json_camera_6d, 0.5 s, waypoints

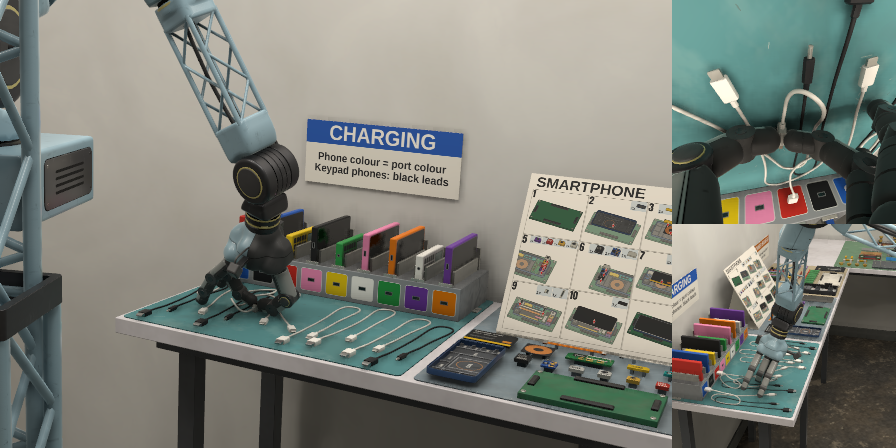R -143 147 1686, -11 83 55, -88 -34 33, 2, tips 0 -16 157, 30 95 176, 0 10 158, -30 94 176. Camera 495, 5 -98 -20
{"arm": {"position": [-0.143, 0.147, 1.686], "rotation": [-0.464, 0.452, -0.762, -0.880, -0.338, 0.334], "gripper": 0.002, "thumb": [0.000, -0.016, 0.157], "index": [0.030, 0.095, 0.176], "middle": [0.000, 0.010, 0.158], "ring": [-0.030, 0.094, 0.176]}}

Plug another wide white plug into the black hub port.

{"arm": {"position": [-0.133, 0.149, 1.682], "rotation": [-0.464, 0.452, -0.762, -0.879, -0.339, 0.335], "gripper": 0.000, "thumb": [0.000, -0.010, 0.154], "index": [0.030, 0.095, 0.176], "middle": [0.000, 0.000, 0.154], "ring": [-0.030, 0.094, 0.176]}}
